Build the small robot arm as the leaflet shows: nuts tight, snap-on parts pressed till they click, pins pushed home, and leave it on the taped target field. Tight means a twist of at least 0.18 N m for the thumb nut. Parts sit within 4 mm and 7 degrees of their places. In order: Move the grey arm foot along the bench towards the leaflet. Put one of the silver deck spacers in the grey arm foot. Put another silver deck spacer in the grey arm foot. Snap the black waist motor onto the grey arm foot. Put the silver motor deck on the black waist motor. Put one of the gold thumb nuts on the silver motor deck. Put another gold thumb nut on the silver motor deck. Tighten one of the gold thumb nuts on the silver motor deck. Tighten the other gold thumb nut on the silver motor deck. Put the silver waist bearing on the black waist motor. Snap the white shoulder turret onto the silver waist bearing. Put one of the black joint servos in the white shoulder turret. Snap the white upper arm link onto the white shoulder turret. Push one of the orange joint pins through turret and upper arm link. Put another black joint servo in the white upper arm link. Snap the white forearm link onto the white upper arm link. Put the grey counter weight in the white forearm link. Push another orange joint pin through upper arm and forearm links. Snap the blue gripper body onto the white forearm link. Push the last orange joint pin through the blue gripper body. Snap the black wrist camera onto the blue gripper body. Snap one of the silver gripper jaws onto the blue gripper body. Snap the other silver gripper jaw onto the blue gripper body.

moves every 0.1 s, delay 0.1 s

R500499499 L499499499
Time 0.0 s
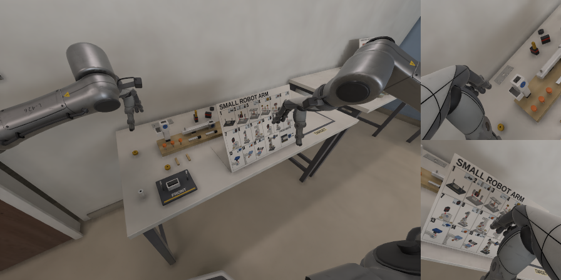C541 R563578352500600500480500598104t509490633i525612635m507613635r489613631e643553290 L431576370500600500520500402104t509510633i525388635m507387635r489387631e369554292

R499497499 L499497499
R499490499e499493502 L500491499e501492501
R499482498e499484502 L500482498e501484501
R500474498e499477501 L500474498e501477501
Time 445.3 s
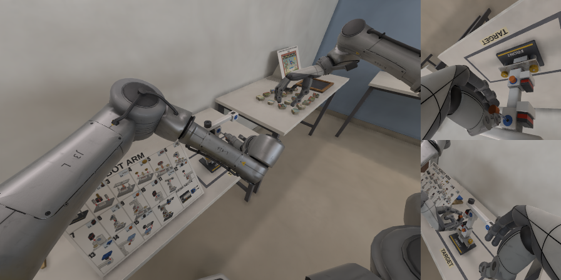C541 R575570391477596485407482531038t514523634i525578635m507577636r489543572e629537309 L518602373439506579451419469009t516463634i526436635m507439635r489453560e459541321

L495499504t497488496
L495499503t497489496i498508497m500504498
L496499502t497489496
Lt497489496
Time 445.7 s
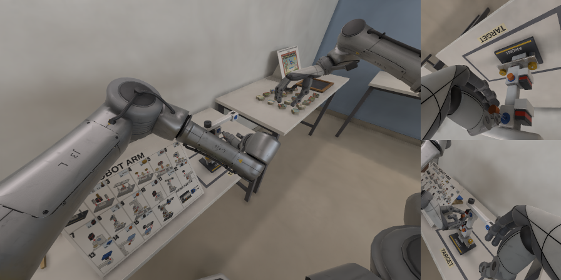C541 R575570391477596485407482531038t514523634i525578635m507577636r489543572e629537309 L516602375439506579451418469009t516463634i526436635m507439635r489453560e457540321

Lt497488497m500503499
Lt497488497
Lt497488497
Lt497488496
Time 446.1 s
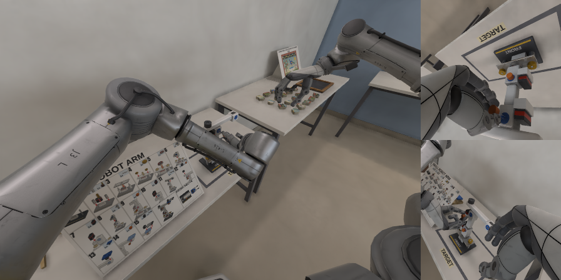C541 R575570391477596485407482531038t514523634i525578635m507577636r489543572e629537309 L516602376439506579451418469009t516463634i526437635m507439635r489453560e457540321

Lt497488496
Lt497488496
Lt497488496
L500498499t497488496
Lt497488496
Lt497488496
L498499499t497488496
L495499502t496488496
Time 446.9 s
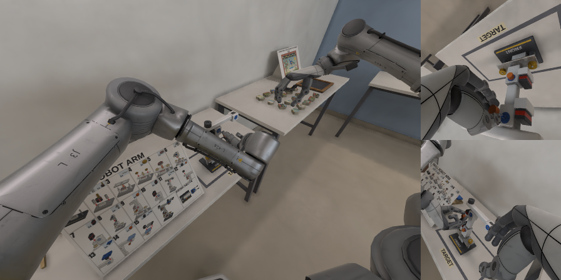C541 R575570391477596485407482531038t514523634i525578635m507577636r489543572e629537309 L516602376439506579451418469009t516463634i526436635m507439635r489453560e457540321

L492499507t496488496
L490499509t496488496
L490499509t497491497i499506498
L494499505t499496499i499502499m500501499
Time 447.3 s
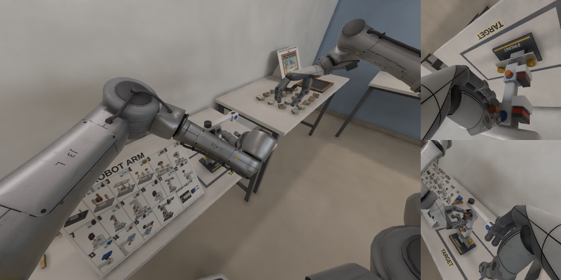C541 R575570391477596485407482531038t514523634i525578635m507577636r489543572e629537309 L513602378439506579451418469009t516463634i526436635m507439635r489453560e455540322

Lt500501500i500499500m500499500
hold
Lt500501500m500499500
Lt500501500i500499500m500499500
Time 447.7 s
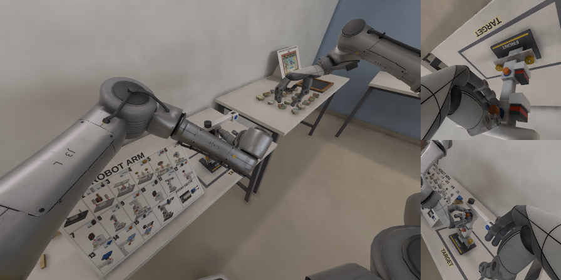C541 R575570391477596485407482531038t514523634i525578635m507577636r489543572e629537309 L512602380439506579451418469012t516464634i526435635m507437635r489453560e454540322

Lt500502500i500497500m500497500
Lt499506500i500493500m500491500r500501503
Lr500501505
Lr500501506
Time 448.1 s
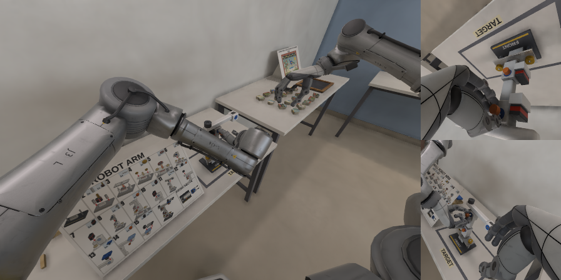C541 R575570391477596485407482531038t514523634i525578635m507577636r489543572e629537309 L512602380439506579451418469018t516467634i526431635m507434635r489453561e454540322

Lt500501500i500499500r500501506
Lr500501505
Li500501500r500502504
hold
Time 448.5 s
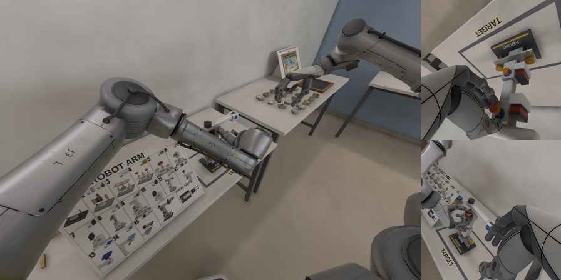C541 R575570391477596485407482531038t514523634i525578635m507577636r489543572e629537309 L512602380439506579451418469026t515471634i526428635m507428635r489455569e454540322

hold
Lr500500501
hold
L501499496
L504499492t500499500i500501500m500501500
L507499490t501495500i500505500m500505500
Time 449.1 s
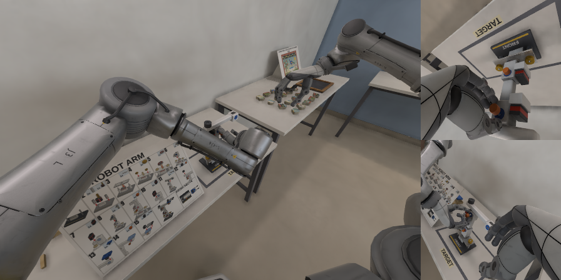C541 R575570391477596485407482531038t514523634i525578635m507577636r489543572e629537309 L512602380439506579451418469026t515471634i526429635m507428635r489456571e454540322

L508499489
L505499492t501496500i500505500m500505500
Lt501496500i500505500m500505500
L498498500t501496500i500505500m500505500
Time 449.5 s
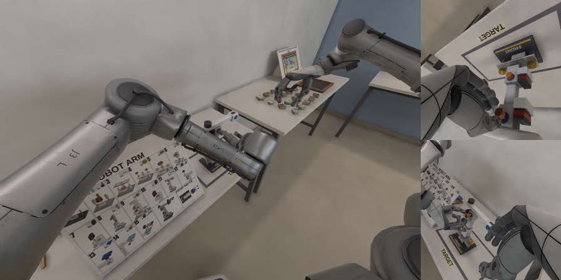C541 R575570391477596485407482531038t514523634i525578635m507577636r489543572e629537309 L515602376439506579451418469016t516466634i526433635m507433635r489456571e456541321

L497498501i500505500m500505500
L496499503t501496500i500505500m500505500
L495499504t501496500i500505500m500505500
L494499504i499506500m500505500
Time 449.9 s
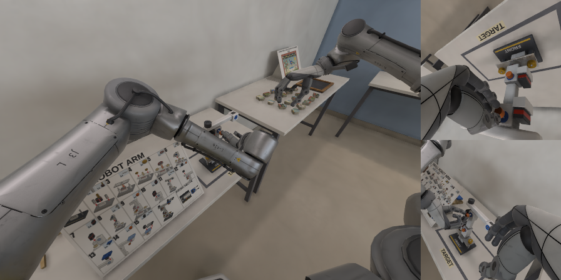C541 R575570391477596485407482531038t514523634i525578635m507577636r489543572e629537309 L515602377439507579451418469006t517462634i526440636m507439635r489456571e456541321

L494499504t501496500m500504500
L495499503m500503500
L496499502t501496500
L497499501t500499499i500503499m500502499
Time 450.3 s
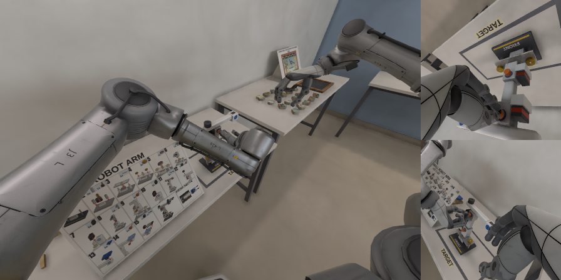C541 R575570391477596485407482531038t514523634i525578635m507577636r489543572e629537309 L513602379439506579451418469000t517457634i526444636m507444636r489456571e454541322

Lt500494498i499505498m500505498r500500498
Lt501489496i498509497m499507497r500500497
Lt501488496m499507497r500500497
Lt501489496r500500497
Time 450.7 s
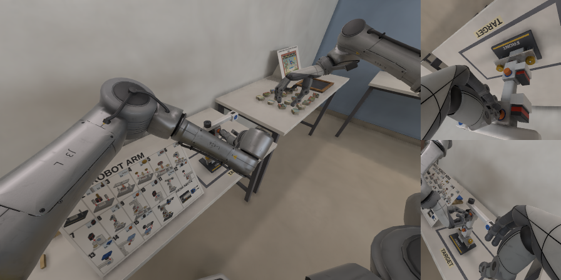C541 R575570391477596485407482531038t514523634i525578635m507577636r489543572e629537309 L513602380439507579451418469000t518455634i526445636m507446635r489456570e454541322

Lt500492497i498506498m500502498r500500499
Lt500499499i499500499m501496500r500500502
Lt499504501i500495500m501492501r500500504
Lt499504501i501493501
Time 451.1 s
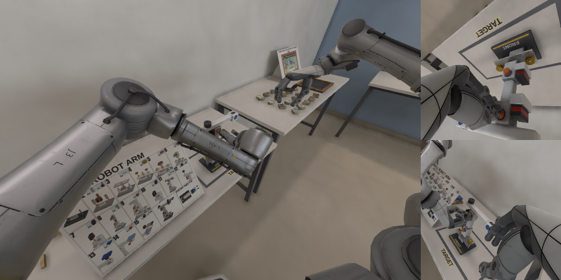C541 R575570391477596485407482531038t514523634i525578635m507577636r489543572e629537309 L512602380439506579451418469000t518455634i526445636m506447634r489456568e454541322

Li501494501m500495501
Li501494500m500497500
Li501492500m500498500
Li501490499
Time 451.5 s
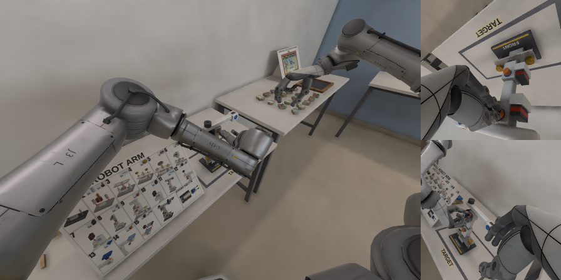C541 R575570391477596485407482531038t514523634i525578635m507577636r489543572e629537309 L512602380439506579451418469001t517459634i525443637m507440635r489456571e454541322

Li500494498m500501500
L500499497i500501499m500501500
L507499489i500504500
L514497480500501499500t499503500i500501501m500497500e512499498
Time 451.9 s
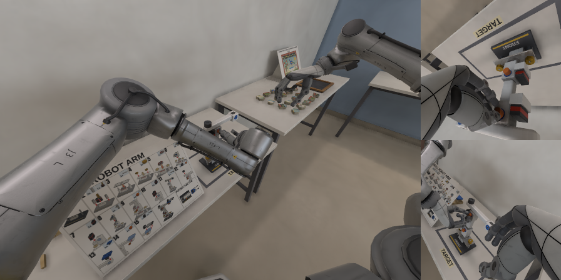C541 R575570391477596485407482531038t514523634i525578635m507577636r489543572e629537309 L512602380439506579451418469005t517459635i526436635m507440635r489456571e454541322

L513483475498503496500t499507499i500496500m500493500e501488499
L505466474496505493500t498510500i500492500m500490500e484477500
L492452480494506491500t498511500i500490500m500489500e467470500
L481446486494506491500t498511500i500489500m500489500e454467498
